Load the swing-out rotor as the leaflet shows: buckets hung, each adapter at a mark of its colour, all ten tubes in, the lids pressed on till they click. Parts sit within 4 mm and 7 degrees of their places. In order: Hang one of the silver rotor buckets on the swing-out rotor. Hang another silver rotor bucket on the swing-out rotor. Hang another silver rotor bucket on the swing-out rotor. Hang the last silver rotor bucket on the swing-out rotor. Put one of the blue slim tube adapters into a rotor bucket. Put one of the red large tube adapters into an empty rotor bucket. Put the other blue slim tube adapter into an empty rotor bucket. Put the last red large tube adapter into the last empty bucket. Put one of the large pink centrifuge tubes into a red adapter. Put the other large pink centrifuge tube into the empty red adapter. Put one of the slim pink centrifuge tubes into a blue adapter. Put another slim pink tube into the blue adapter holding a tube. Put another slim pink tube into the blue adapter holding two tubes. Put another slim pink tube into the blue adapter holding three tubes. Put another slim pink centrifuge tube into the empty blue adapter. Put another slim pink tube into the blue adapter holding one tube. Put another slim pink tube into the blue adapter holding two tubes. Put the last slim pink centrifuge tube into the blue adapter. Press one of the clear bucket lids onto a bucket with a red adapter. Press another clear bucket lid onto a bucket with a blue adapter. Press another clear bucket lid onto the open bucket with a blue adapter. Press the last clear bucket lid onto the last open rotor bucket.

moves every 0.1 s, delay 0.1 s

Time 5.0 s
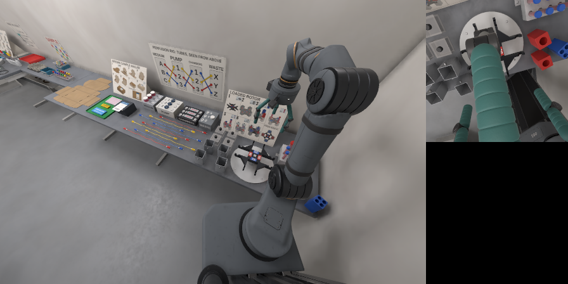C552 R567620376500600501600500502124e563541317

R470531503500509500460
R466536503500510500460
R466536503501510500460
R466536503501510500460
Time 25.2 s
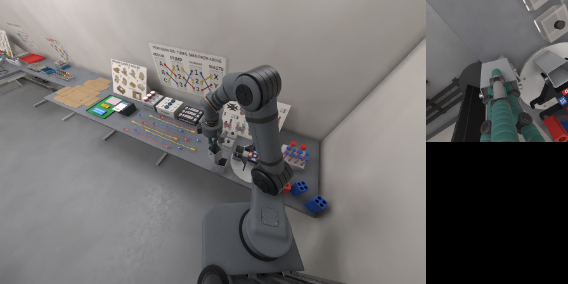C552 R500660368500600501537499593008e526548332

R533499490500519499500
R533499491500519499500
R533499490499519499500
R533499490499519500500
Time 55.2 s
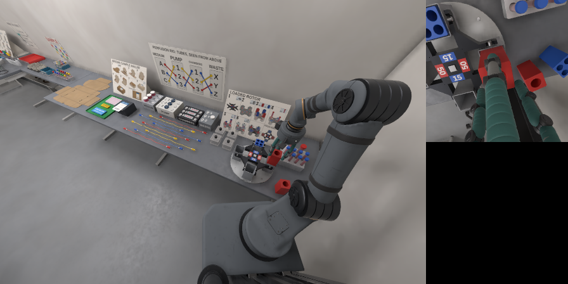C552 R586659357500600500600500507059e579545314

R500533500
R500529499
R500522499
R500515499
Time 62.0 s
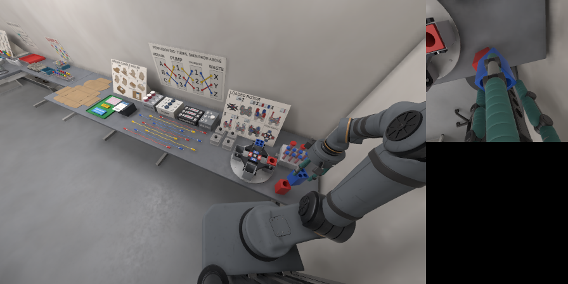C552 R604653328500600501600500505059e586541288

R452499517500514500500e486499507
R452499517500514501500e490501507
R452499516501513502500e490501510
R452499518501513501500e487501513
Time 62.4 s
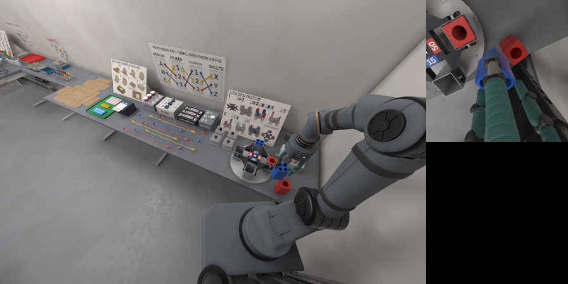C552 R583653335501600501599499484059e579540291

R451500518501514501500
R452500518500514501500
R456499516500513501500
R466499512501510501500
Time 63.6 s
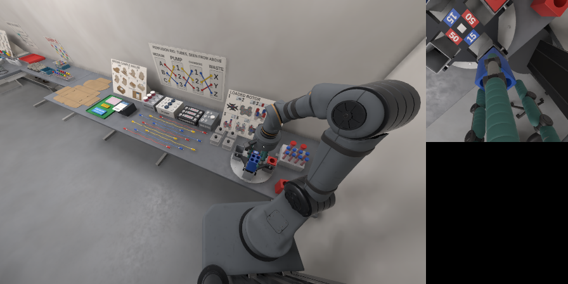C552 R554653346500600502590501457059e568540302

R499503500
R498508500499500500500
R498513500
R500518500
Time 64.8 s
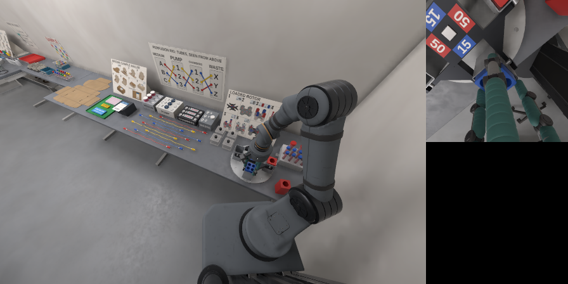C552 R553676346500600501590500457059e562550320

hold
hold
hold
hold
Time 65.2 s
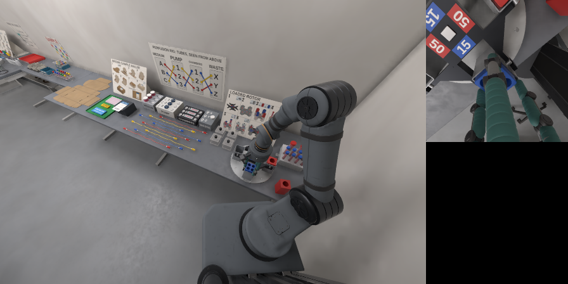C552 R553676346500600501590501457059e562550320

hold
hold
hold
R500500500500500500512
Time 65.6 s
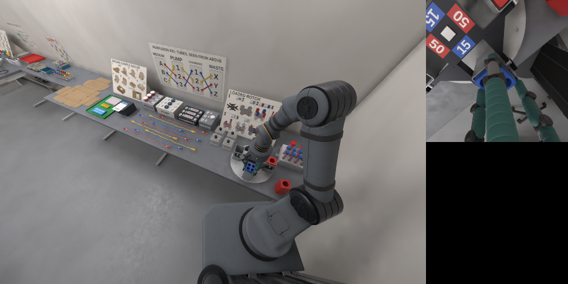C552 R553676346500600501590501457059e562550320

hold
hold
hold
R500499500
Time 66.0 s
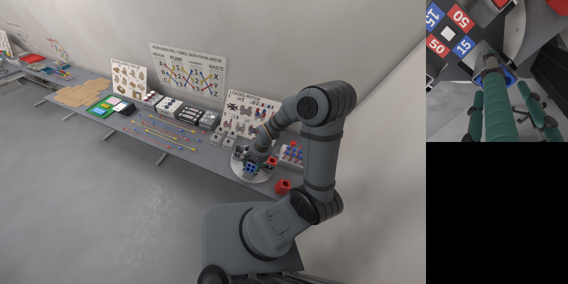C552 R553676346500600501590501457071e562550320

R502490499
R504480498
R514477493500498500500
R525481487500496500500
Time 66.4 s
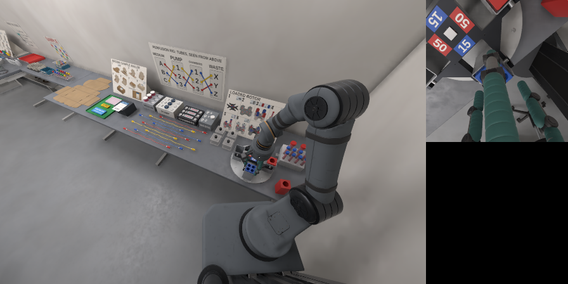C552 R556669345500600501591501458071e566546313

R538492482500494500500e524495475
R546504478499492500500e527503477
R549510476499491500500e527507481
R548511475500492500500e526507482
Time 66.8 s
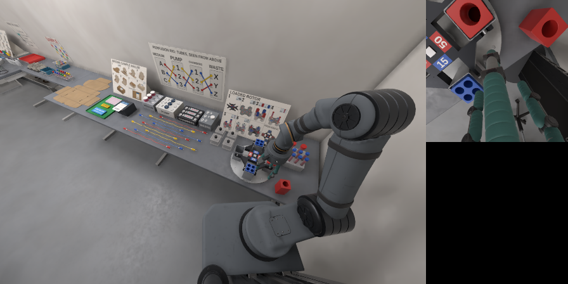C552 R571669337500600501594501467071e574546305

R548511476500492500500
R546511478500492499500
R538509482500493499500
R527507487500495499500
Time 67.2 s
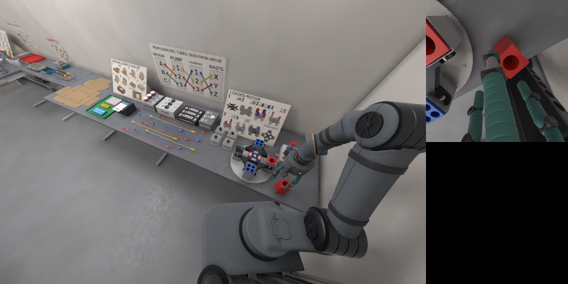C552 R592674327499600501598501478071e585548299

R514503493
hold
hold
hold
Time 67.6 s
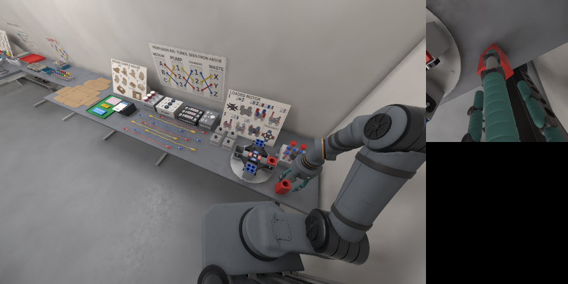C552 R597675324500600501598500481071e589549297

R500500500
hold
hold
hold
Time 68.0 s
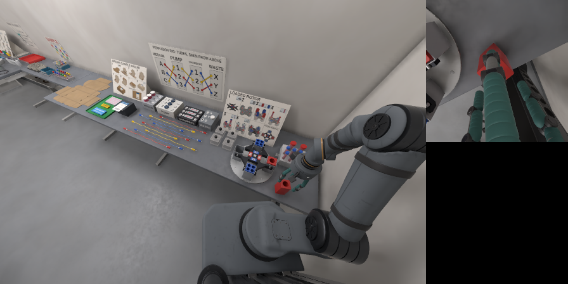C552 R597675324500600501598500481071e589549297

hold
R502507500
R503514500
R502517500
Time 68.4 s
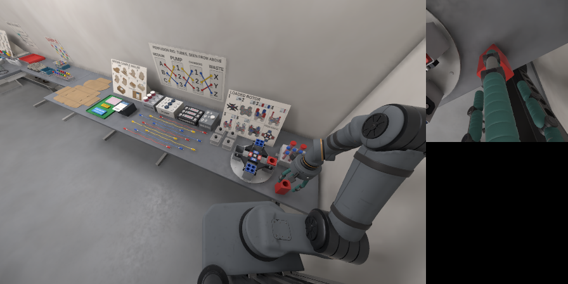C552 R598677324500600501598500481071e590550299

R501515500500500500480
R500509500
R500504500
R500501500500500500500
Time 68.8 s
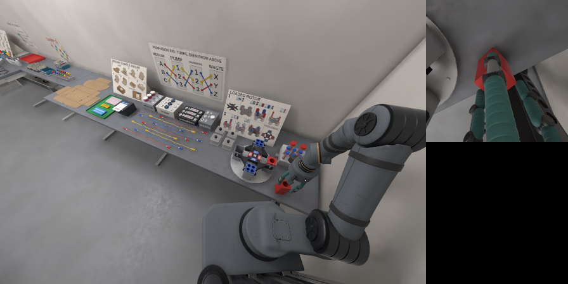C552 R598682324500600501598500481060e592554303

R500501500
hold
hold
hold
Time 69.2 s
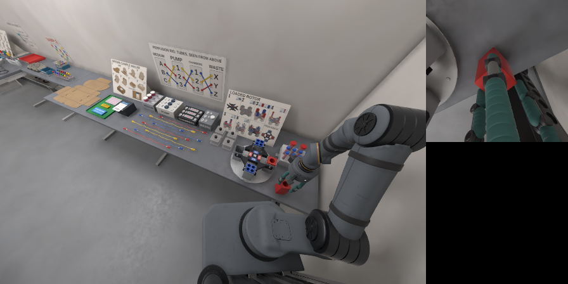C552 R598682325500600501598500481059e592554304

hold
hold
hold
hold
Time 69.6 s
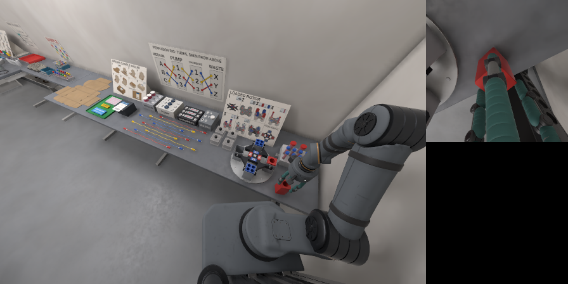C552 R598682325500600501598500481059e592554304

R500500500
R500491500
R500480500
R499468501
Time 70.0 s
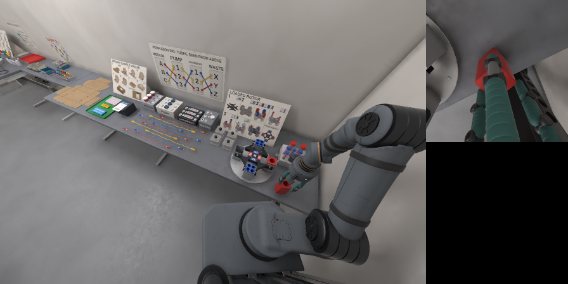C552 R598680324500600501598500481059e591553302

R498461502
R493459507
R487462513500501500500
R479468522499503500500
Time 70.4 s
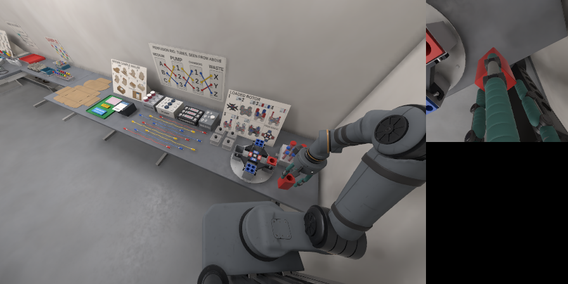C552 R596663327500600501598500481059e587545292

R472475529499505500500
R466484534500505500500
R463490536500505500500
R463493535500504500500
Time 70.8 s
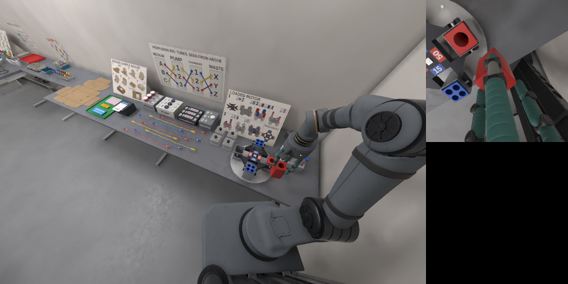C552 R583654339500600500597500474059e581542293

R463494536501504501500
R463494536501505501500
R463494536501505500500
R463494536501504500500
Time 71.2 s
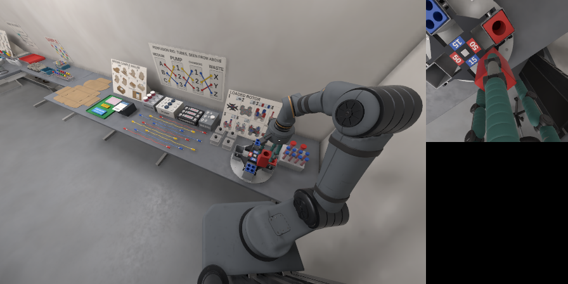C552 R565651356500600500594500467059e572544308

R463494536501504500500
R464493535500505500500
R464494535501505501500
R468498532501504501500
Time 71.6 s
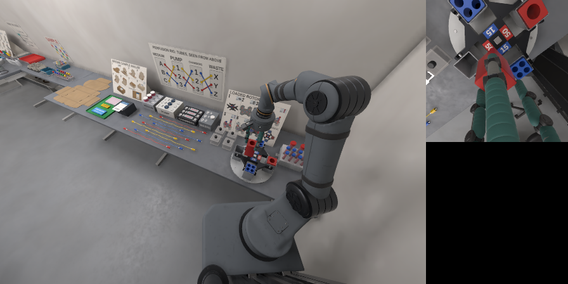C552 R549648372500600499592500460059e563548322

R474503525501503500500
R484510516
R493514507e496509508
R499509502
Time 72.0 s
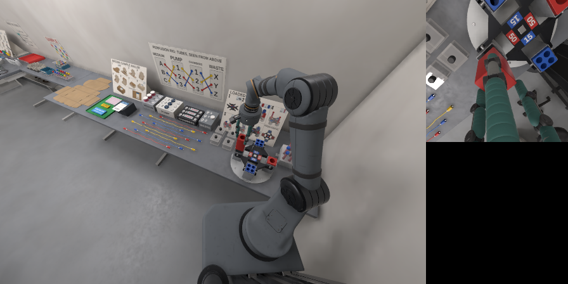C552 R542651379500600499590500457059e558551329

R501503499
hold
hold
R500499500
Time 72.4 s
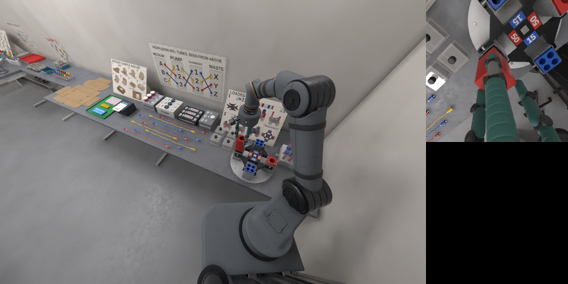C552 R541653379500600500591500458059e558552329

hold
hold
R501503499
R501507498500501500500
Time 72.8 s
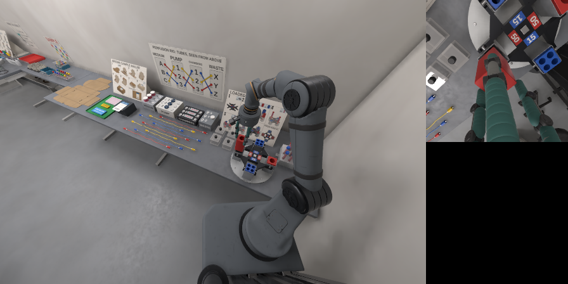C552 R541653379500600500591500458059e558552329

R501512498
R500517500
R499526500
R499533500
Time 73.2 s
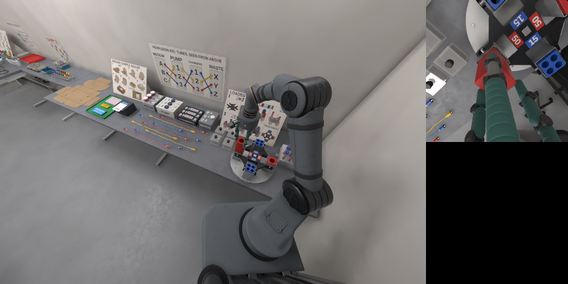C552 R542659379500600500590500457059e558554331

R500533500
R501529500
R501522500
R500515499
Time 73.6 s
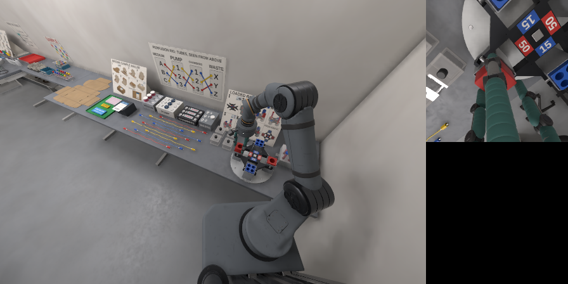C552 R542673379500600500590500457059e556560337

R499508499
R500502500
hold
hold
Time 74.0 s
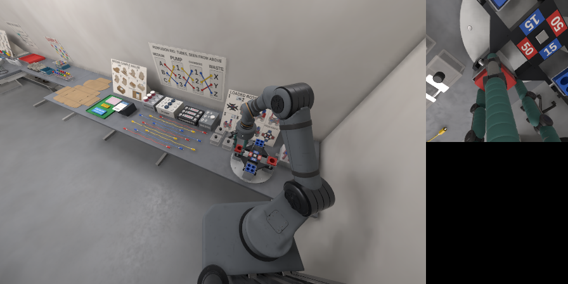C552 R542676379500600500590500457059e555562338

hold
R499500500500500500512
hold
hold
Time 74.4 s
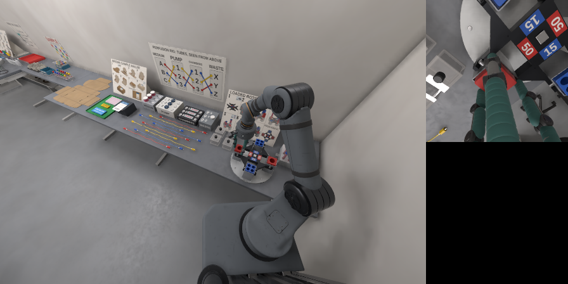C552 R542676379500600500590500457062e555562338

hold
R501498500
R502489500
R506479500
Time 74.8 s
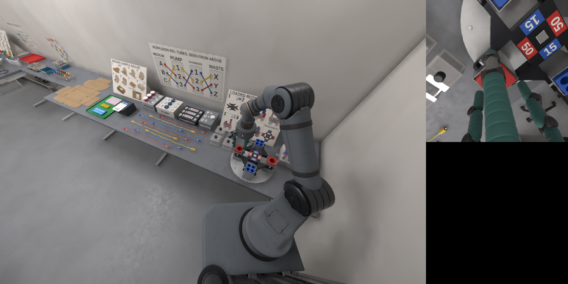C552 R542675379500600500590500457071e555562338

R517473500500498500500
R531475500500497500473
R544485501500496500500
R553496501500496500500
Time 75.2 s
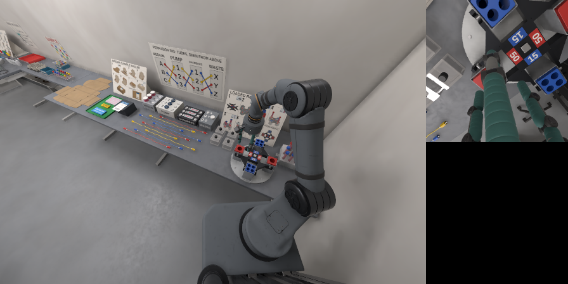C552 R551665379500600501591501460068e561556334

R556501501500496500500e531503496
R555502501500496500500e531506496
R556501501500495500500
R556502502500495499500
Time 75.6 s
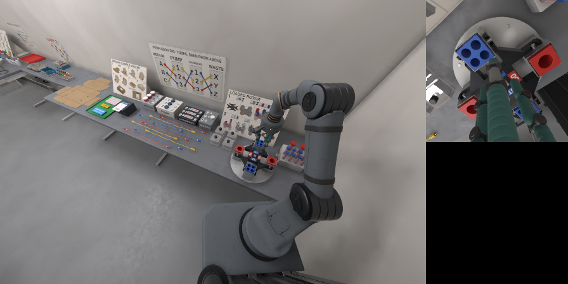C552 R575665380499600501594501466044e574557331

R555502502500496499500
R554502502500496500500
R556501501500495500500
R556501501500495499500
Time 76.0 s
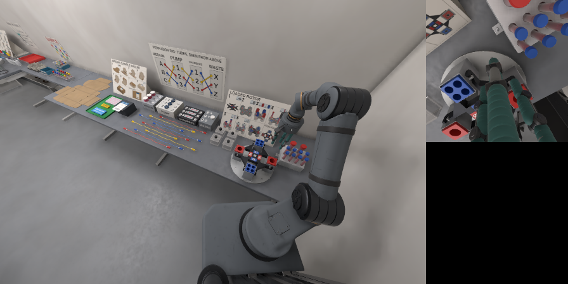C552 R599666380499600501596501472044e587560331

R555502502500496499500
R555502502501496499500
R555502502501496499500
R552501502500496499500
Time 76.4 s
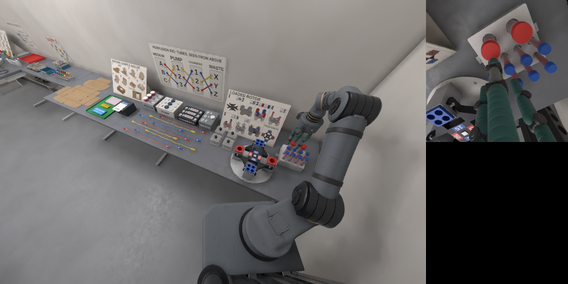C552 R623666380499600501598501479044e599566333

R541501502500496500500
R527501502
R515501500501499499500
hold
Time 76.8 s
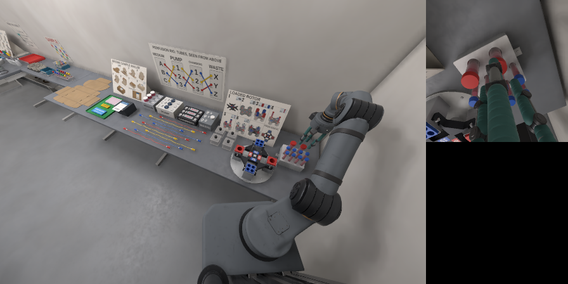C552 R639667381499600501599501483044e609573334

hold
hold
hold
hold
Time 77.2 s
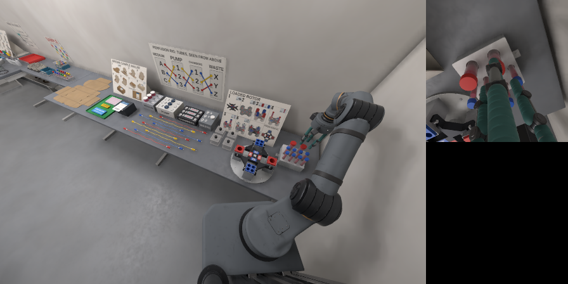C552 R640667381500600501599501483044e609573334

hold
hold
hold
hold
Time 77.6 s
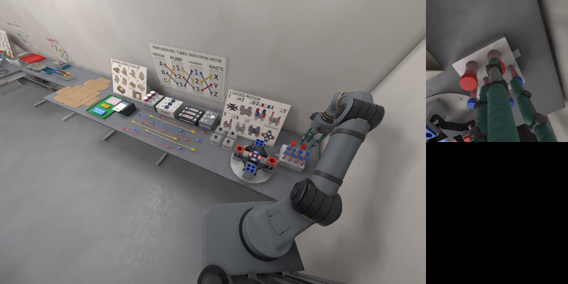C552 R640667381500600501599500483044e609573334

hold
R501508502500499500500
R502516503
R502520503e504513504
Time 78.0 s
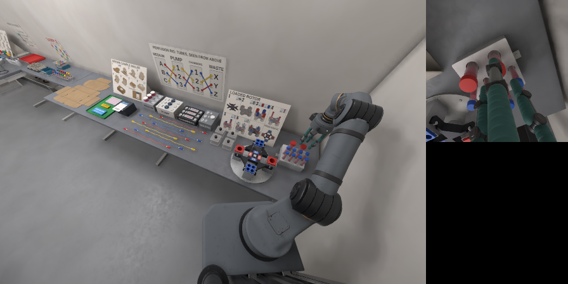C552 R640669381500600501599501484044e610574335

R501518501500500499485e503512502
R500512499
R501505500
R500501500500500500500
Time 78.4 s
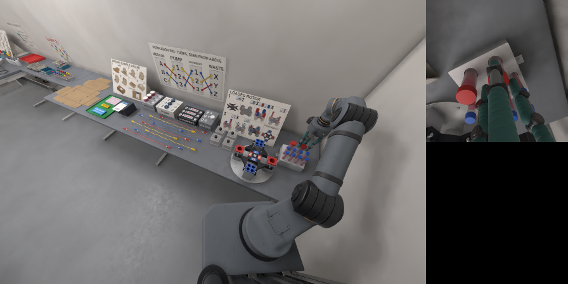C552 R640675382500600501599500484035e610578336

hold
R500501500
hold
hold
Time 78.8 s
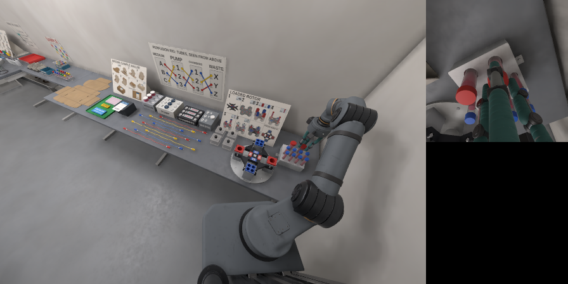C552 R640675382501600501599500484033e611578336

hold
hold
R500491500
R500480500
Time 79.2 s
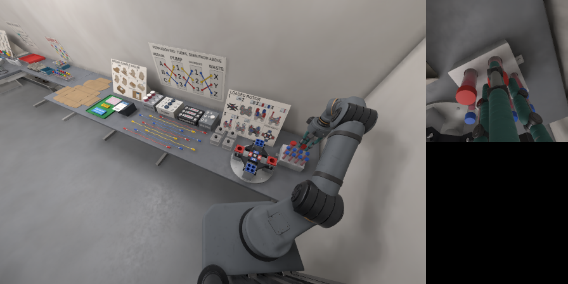C552 R640675382500600501599500484033e611578336

R500468500
R500461500
R499457500
R497457498
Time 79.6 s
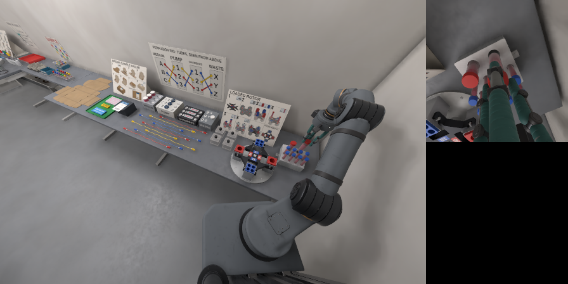C552 R640661382501600501599500484033e609573334

R490460495
R482464492
R470473487
R460483483
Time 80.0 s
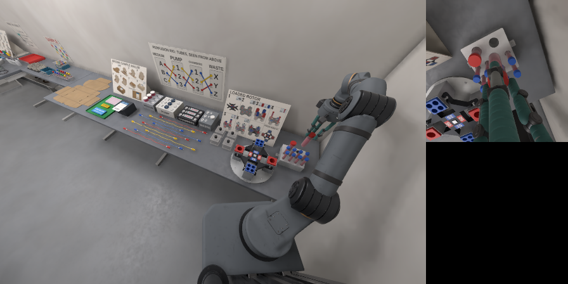C552 R635644379501600502599499484033e604564330

R454492480
R454499478
R453502479e479483476
R453502479e480486477
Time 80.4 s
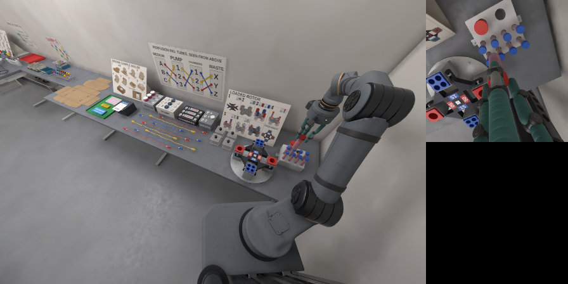C552 R615642371501600502599499484033e593552320

R453502479e480487479
R454502479499500500500
R457501481
R462502484
